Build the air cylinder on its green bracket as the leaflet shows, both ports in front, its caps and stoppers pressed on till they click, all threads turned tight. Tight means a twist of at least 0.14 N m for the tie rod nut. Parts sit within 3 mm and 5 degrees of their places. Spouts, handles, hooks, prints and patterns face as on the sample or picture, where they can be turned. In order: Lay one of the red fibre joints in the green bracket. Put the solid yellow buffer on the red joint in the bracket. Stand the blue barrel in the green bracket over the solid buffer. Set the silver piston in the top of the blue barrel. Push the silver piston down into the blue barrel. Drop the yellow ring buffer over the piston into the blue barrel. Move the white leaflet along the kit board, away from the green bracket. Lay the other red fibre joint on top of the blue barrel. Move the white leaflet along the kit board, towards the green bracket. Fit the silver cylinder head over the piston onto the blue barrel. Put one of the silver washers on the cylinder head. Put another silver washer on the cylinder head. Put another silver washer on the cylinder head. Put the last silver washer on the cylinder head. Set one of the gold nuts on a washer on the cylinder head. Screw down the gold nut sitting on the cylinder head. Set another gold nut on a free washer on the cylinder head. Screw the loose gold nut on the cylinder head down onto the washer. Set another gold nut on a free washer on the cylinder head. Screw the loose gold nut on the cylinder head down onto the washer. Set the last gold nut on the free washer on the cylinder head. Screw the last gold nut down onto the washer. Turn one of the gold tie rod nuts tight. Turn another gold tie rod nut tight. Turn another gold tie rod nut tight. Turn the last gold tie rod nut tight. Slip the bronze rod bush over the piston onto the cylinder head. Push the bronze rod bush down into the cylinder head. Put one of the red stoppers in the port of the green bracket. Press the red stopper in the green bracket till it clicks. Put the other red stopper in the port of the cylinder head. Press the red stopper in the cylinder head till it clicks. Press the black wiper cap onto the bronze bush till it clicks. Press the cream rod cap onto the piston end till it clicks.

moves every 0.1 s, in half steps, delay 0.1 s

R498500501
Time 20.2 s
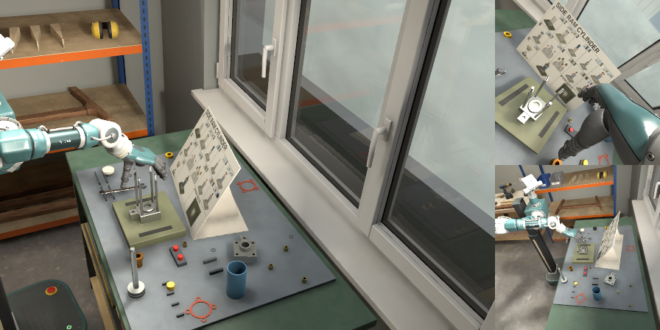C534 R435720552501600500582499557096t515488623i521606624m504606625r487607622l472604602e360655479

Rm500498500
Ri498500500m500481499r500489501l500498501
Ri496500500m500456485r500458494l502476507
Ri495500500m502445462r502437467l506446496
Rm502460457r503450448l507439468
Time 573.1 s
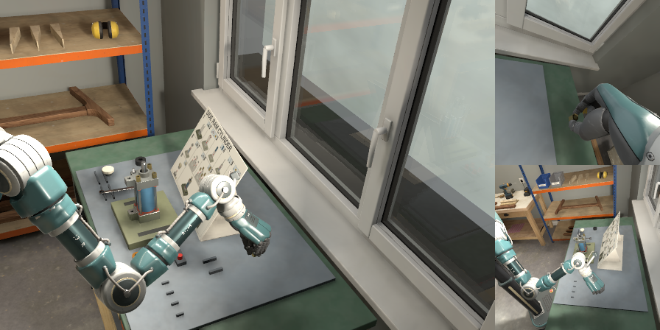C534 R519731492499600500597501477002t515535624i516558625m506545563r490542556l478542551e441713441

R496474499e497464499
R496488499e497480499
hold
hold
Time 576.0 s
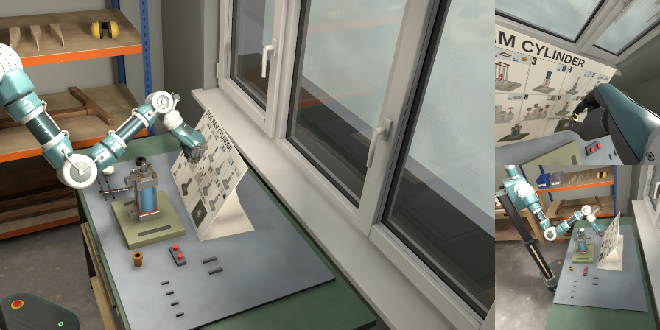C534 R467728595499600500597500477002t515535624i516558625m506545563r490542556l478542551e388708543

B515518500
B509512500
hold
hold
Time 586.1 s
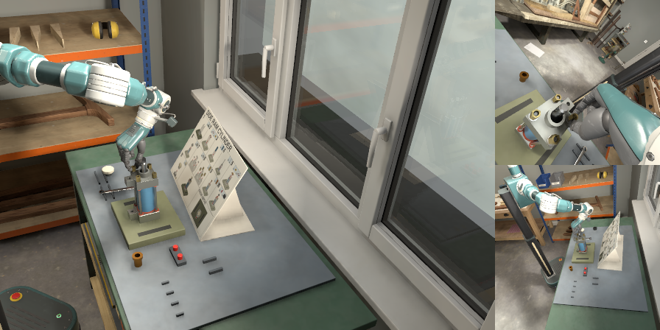C534 R423728579496600498432496427001t516536624i516559625m506545563r490543556l478542551e420638536

hold
Rt501512496
Rt500502499i500498499m500500502r500500501l500500501
Rt500495500i500505500r500499502l500499502
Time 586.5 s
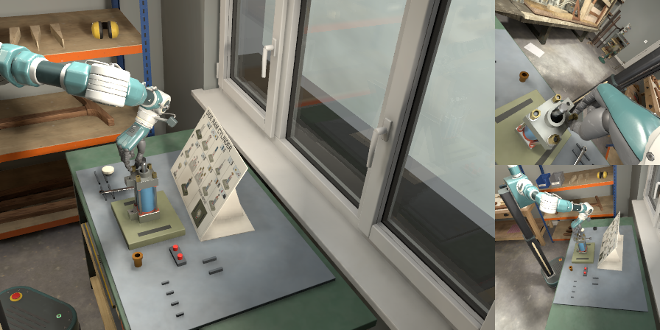C534 R423728579496600498432496427002t516536624i516559626m506545563r490543557l478542551e420638536

Rt498495500i502504500m500500503r500499503
Rt493498500i506502500l501499502
Rt490502500i510498500m500500502r500500502
Rt490505500i510495500m500500502l501500502
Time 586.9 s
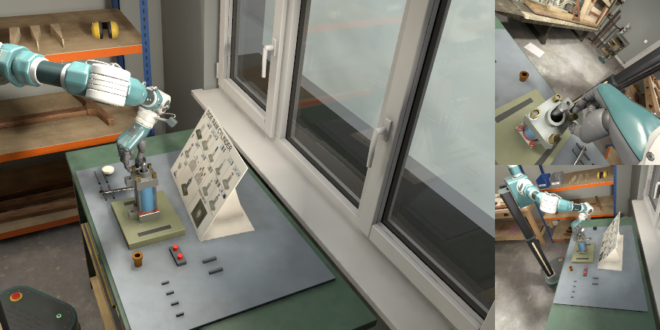C534 R423728579496600498432496427006t510532624i522562626m506545566r490542560l478541554e420638536

Rt495506500i505494500r500500501
Rt502509499i498491498r500500501l500500501
Rt508512499i494488497m500500501r500500501
Rt510512498i494487496
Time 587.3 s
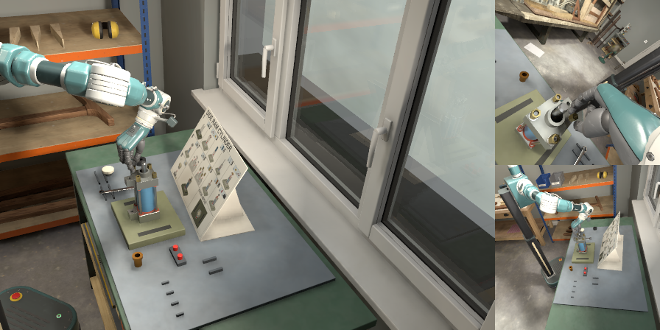C534 R423728579496600498432496427000t507541624i526556625m506545568r490542561l478541555e420638536

Rt510506499i496491497
Rm500500501r500500501l500500501
Rt510507498i496490496
Rt509508497
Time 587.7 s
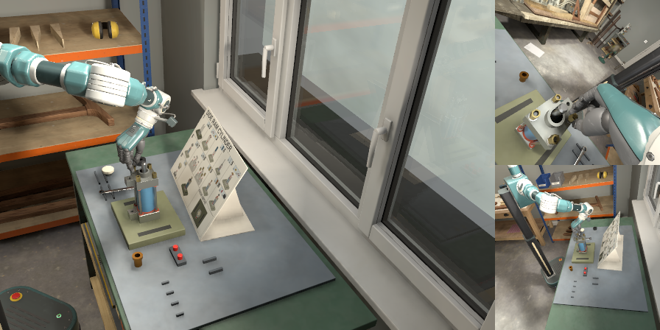C534 R423728579496600498432496427000t510539625i524557626m506545569r490542562l478541556e420638536

Rt509509496i495489495
Rt509511496
Ri497488495
Rt507513495
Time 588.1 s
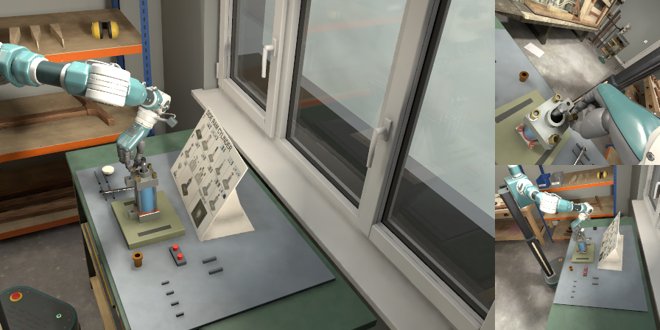C534 R423728579496600498432496427000t514537625i518559626m506545569r490542562l478541556e420638536

hold
Rt503498500i498501500
Rt502495500i498504500
Rt500495500
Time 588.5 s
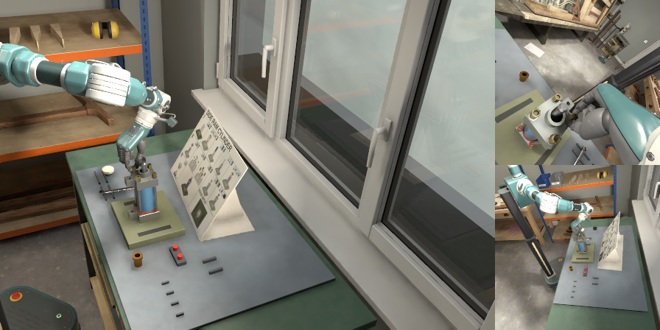C534 R423728579496600498432496427004t517534625i516561626m506545569r490542562l478541556e420638536

Rt495497500i504502500
Rt491501500i509499500
Rt489505500i511496500
Rt492506499i508494499
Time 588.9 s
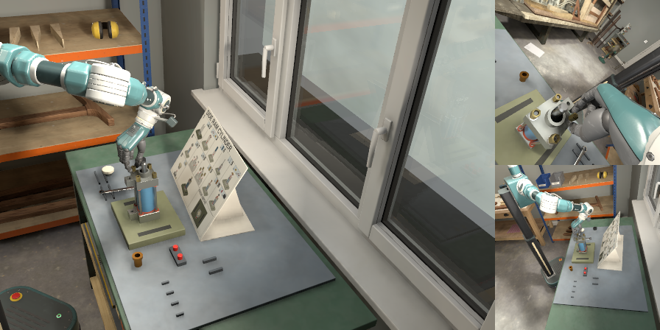C534 R423728579496600498432496427005t508533625i524561626m506545569r490542562l478541556e420638536

Rt499508499i502493498
Rt506510498i496490497
Rt510512498i494488496
Rt510506499i495491497
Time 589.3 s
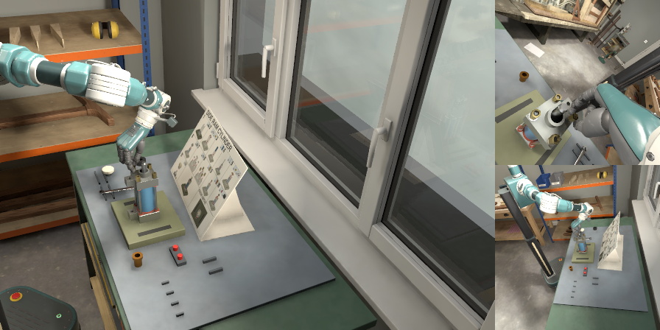C534 R423728579496600498432496427000t508541624i526556625m506545569r490542562l478541556e420638536

Rt509506499i496491497l501500500
Rt509507498i496491497
Rt509508497i496490496
Rt509509497i496489496
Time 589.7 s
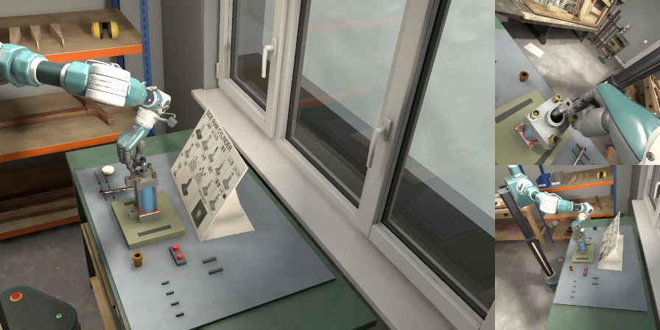C534 R423728579496600498432496427000t511538624i523558626m506545569r490542562l479541556e420638536

Rt508510496i496488495
Rt508511496
Ri498487495
Rt506513495
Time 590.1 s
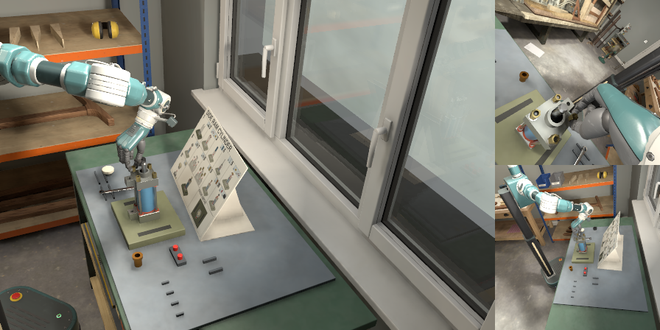C534 R423728579496600498432496427001t515536625i518559626m506545569r490542562l479541556e420638536

Rt502499500i498500500
Rt502496500i499504500
Rt501495500i499504500
Rt498497500i503503500
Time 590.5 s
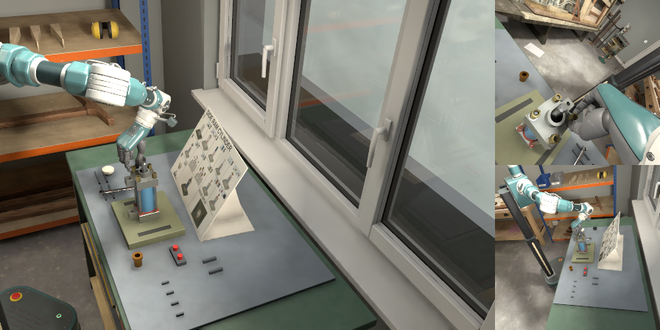C534 R423728579496600498432496427006t517533625i516562626m506545569r490542562l479541556e420638536

Rt492500500i507500500
Rt488504500i510497500
Rt489506500i509495500
Rt496507499i504494499
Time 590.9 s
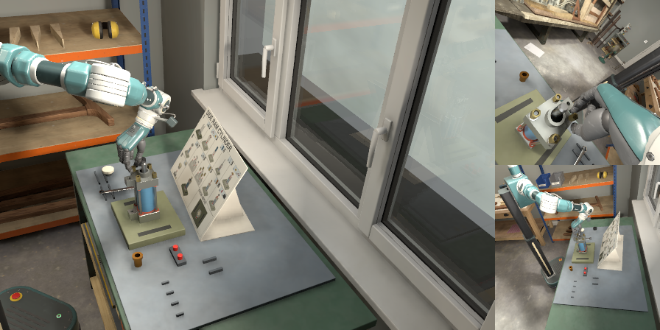C534 R423728579496600498432496427003t505535625i526560626m506545569r490542562l479541556e420638536

Rt504509499i498491498
Rt510512498i495488497
Rt511507499i495490497
hold
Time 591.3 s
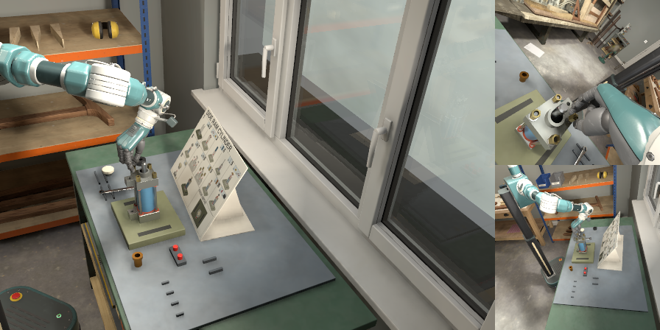C534 R423728579496600498432496427000t508541624i525556626m506545569r490542562l479541556e420638536

Rt509506498i496491496
Rt509508497i496490496
hold
Rt509510496i496489495
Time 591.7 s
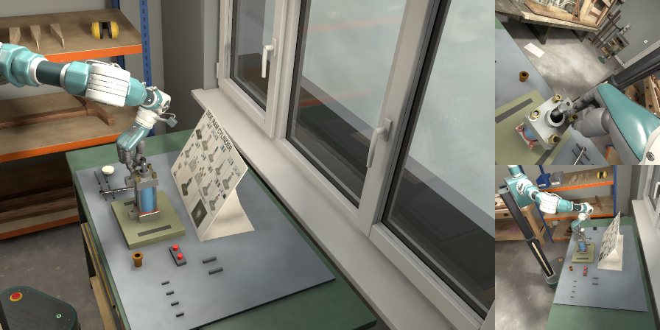C534 R423728579496600498432496427000t511538624i522558626m506545569r490542562l479541556e420638536

Ri496488495
Rt509512496
hold
Rt503500500i498500500
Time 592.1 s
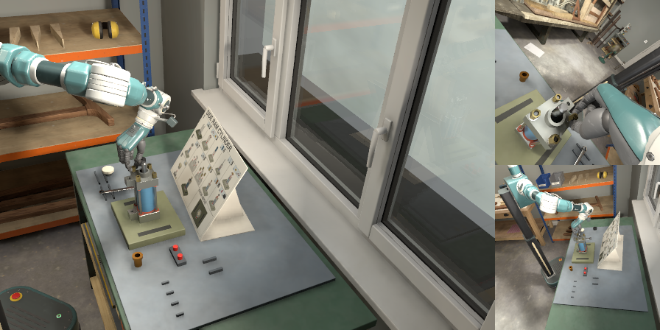C534 R423728579496600498432496427001t515536625i517559626m506545569r490542562l479541556e420638536

Rt502497500i498502500
Rt501495499i498504499
Rt499496499i501503499
Rt494498500i505502500
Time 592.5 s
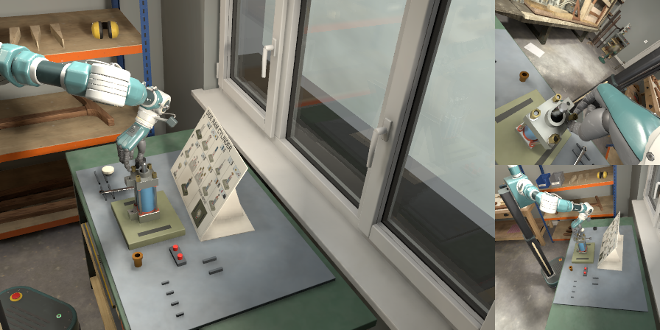C534 R423728579496600498432496427007t517532624i516562625m506545569r490542562l479541556e420638536

Rt490502500i510498500
Rt489505500i511495500
Rt493507500i507494500
Rt500508500i500492499
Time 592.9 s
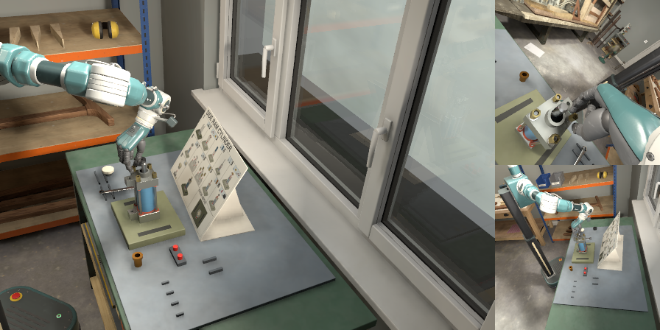C534 R423728579496600498432496427002t505535624i528559625m506545569r490542562l479541556e420638536

Rt507511498i495489497
Rt510512498i494487496
Rt510506499i496491497
Ri496491497
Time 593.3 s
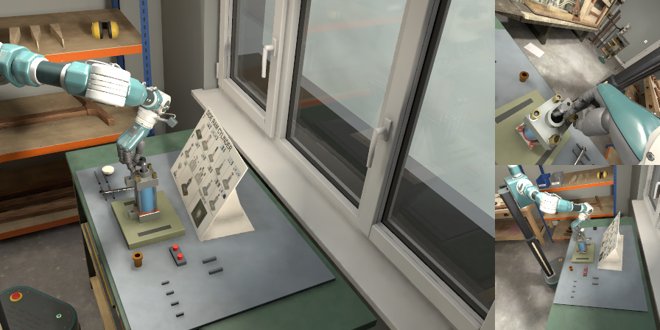C534 R423728579496600498432496427000t508540624i525556626m506545569r490542562l479541556e420638536

Rt510507498i496491496
R497500499t509508497i495490496
Rt509509496i496489495
Rt509511496i497488495
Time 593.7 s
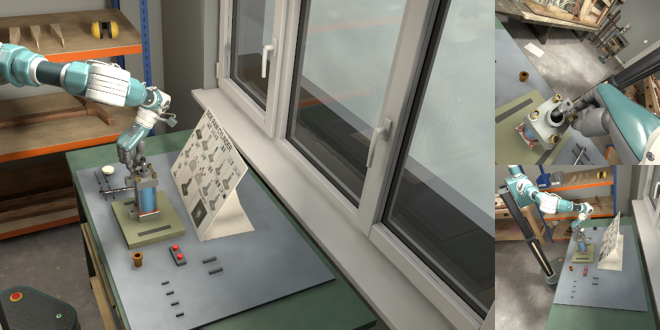C534 R423728579496600498432496427000t511537625i520558626m506545569r490542562l479541556e420638536

Ri498488495
Rt508513495i498487495
hold
Rt503499500i498501500
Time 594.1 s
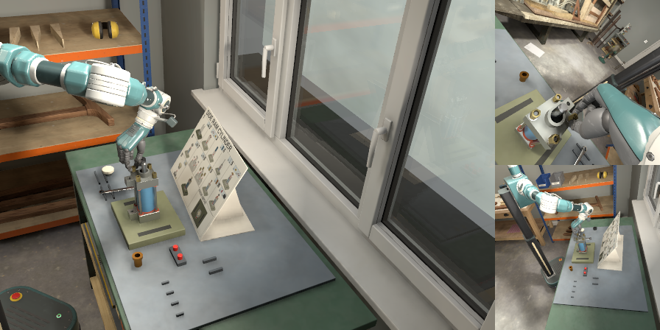C534 R423728579496600498432496427001t516536625i516559626m506545569r490542562l479541556e420638536

Rt501496500i499504500
Rt500496500i500504500
Rt496497500i503503500
Rt491500500i508500500
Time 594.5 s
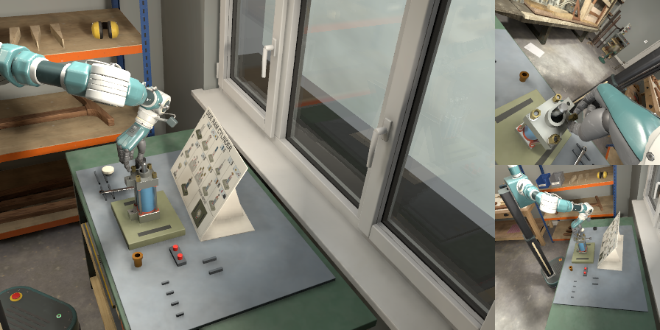C534 R423728579496600498432496427007t516532625i516563626m506545570r490542562l479541556e420638536

Rt489504500i511497500
Rt490506500i509495500
Rt497507499i503493499
Rt505510499i497490498
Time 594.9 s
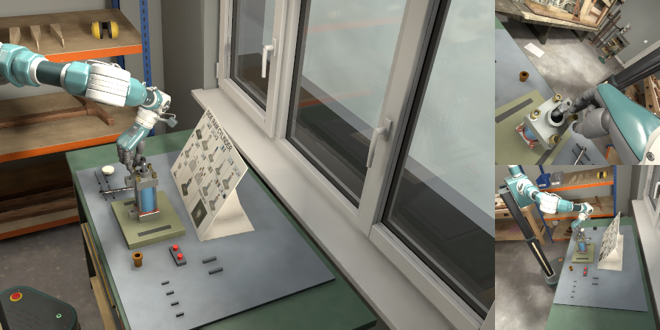C534 R423728579496600498432496427000t504537625i527558626m506545569r490542562l479541556e420638536

Rt510512497i494488496
Rt511507499i495491497
hold
Rt510507498i497491497
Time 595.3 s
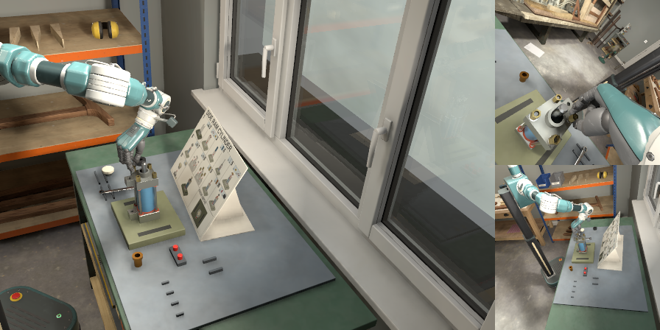C534 R423728579496600498432496427000t509539625i524557626m506545569r490542562l479541556e420638536

Ri496490496
Rt509509496
Rt509510496i496489495
Ri497488495
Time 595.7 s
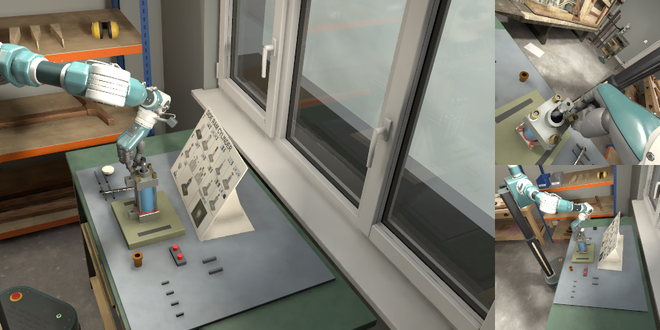C534 R423728579496600498432496427000t511537624i520558626m506545569r490542562l479541556e420638536

Rt509512495
hold
Rt503500500i498500500
Rt501497500i498503500
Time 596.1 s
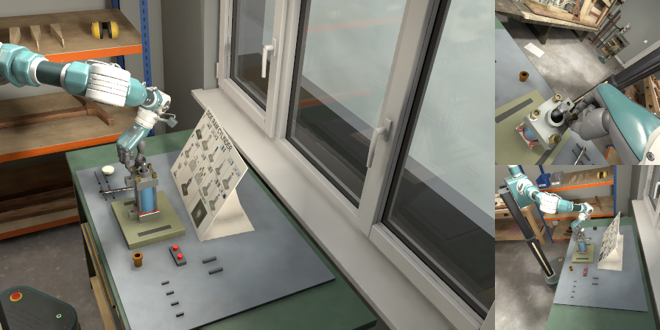C534 R423728579496600498432496427002t517535624i516559626m506545569r490542562l479541556e420638536

Rt501496500i499504500
Rt499497500i502503500
Rt493499500i506501500
Rt489502500i510498500
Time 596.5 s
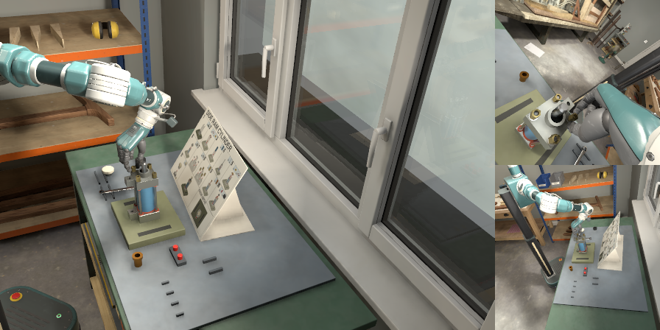C534 R423728579496600498432496427007t515532625i518563626m506545569r490542562l479541556e420638536

Rt488505500i510495500
Rt495507499i506494499
Rt502509499i499492498
Rt509512498i495489497
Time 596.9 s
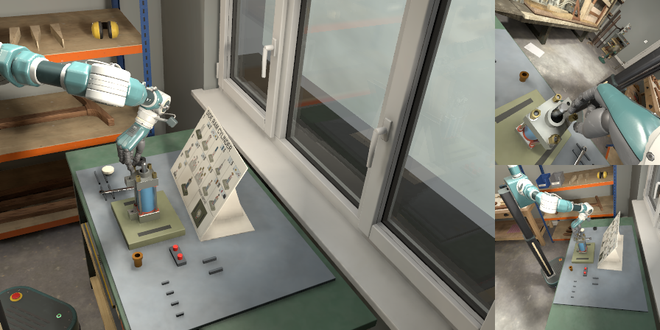C534 R423728579496600498432496427000t506539624i527557625m506545569r490542562l479541556e420638536

Rt509511498i494488496
Rt510506499i496491497
Ri496491497
Rt510507498
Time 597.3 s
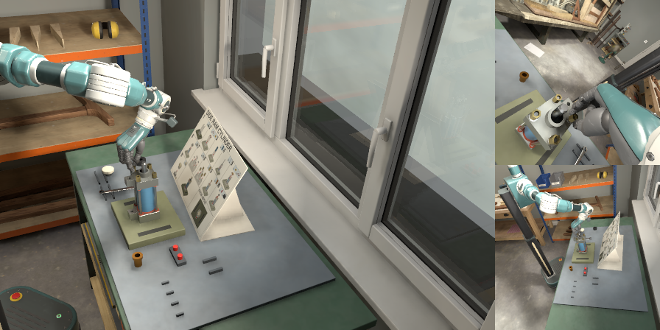C534 R423728579496600498432496427000t509539625i524557626m506545569r490542562l479541556e420638536

Rt509509497i496490496
Rt509510496i496489495
R497500499t509511496i496488495
hold
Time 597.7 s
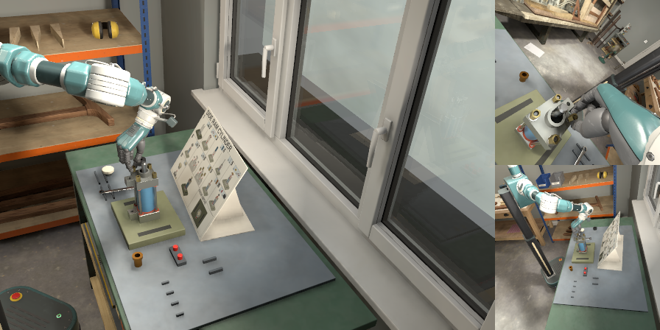C534 R423728579496600498432496427000t512537625i519559626m506545569r490542562l479541556e420638536

Rt508513495i499487495
hold
Rt502498500i498502500
Rt502495500i499505500
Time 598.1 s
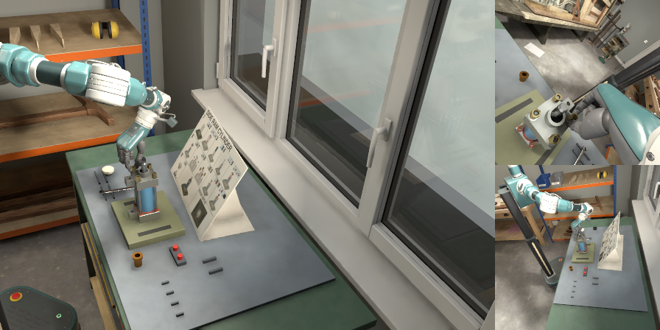C534 R423728579496600498432496427002t516535625i516559626m506545569r490542562l479541556e420638536

Rt500496500
Rt495498500i504502500
Rt490501500i509499500
Rt488504500i511496500
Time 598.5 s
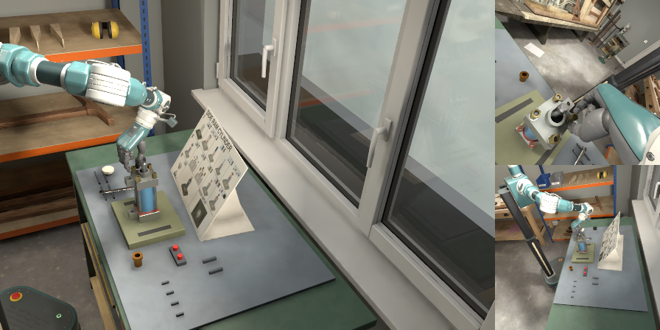C534 R423728579496600498432496427007t512532625i520563626m506545569r490542562l479541556e420638536

Rt492506499i508494499
Rt499508499i501493499
Rt506511499i496490498
Rt510512498i494488497
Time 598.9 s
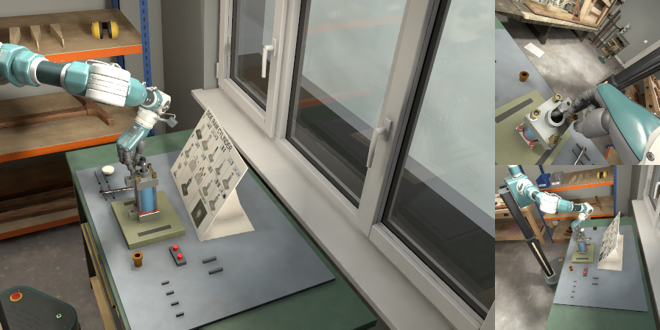C534 R423728579496600498432496427000t507540624i526556625m506545569r490542562l479541556e420638536

Rt510506499i495491497
hold
Rt510507498
Rt509509497i497490496
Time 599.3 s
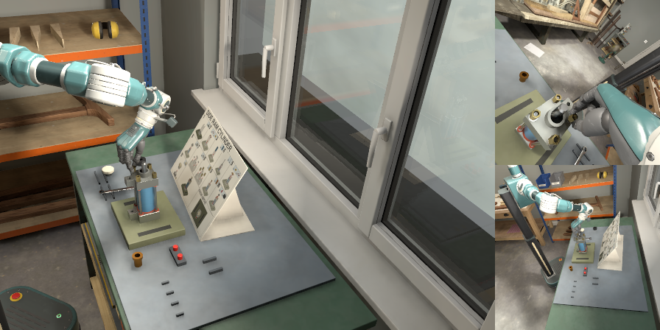C534 R423728579496600498432496427000t510539625i523557626m506545569r490542562l479541556e420638536

Rt509510496
Rt509510496i496489495
Rt509511496i497488495
Ri497487495
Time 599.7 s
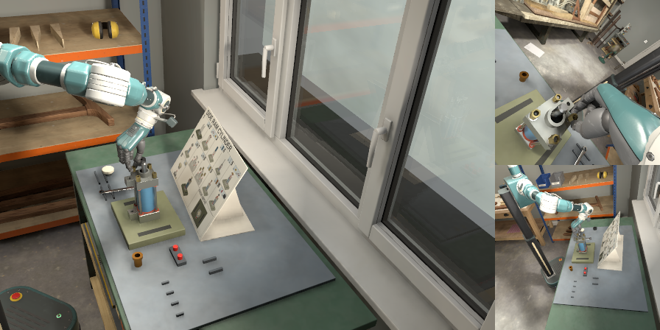C534 R423728579496600498432496427000t513537624i519559626m506545569r490542562l479541556e420638536

Rt507513495
Rt503499500i499501500
Rt502496500i500504500
Rt501496500i500504500
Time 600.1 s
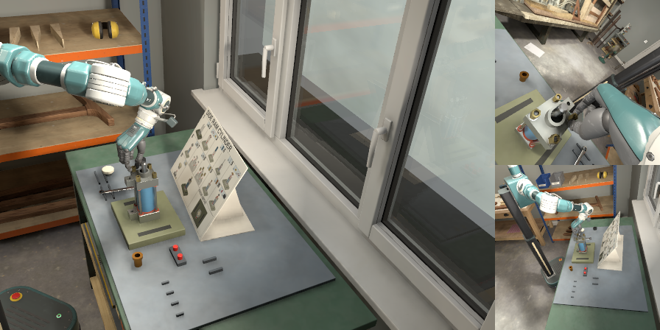C534 R423728579496600498432496427004t517534625i516561626m506545569r490542562l479541556e420638536

Rt497497500i502503500
Rt492500500i507500500
Rt488503500i510497500
Rt490506500i510495500
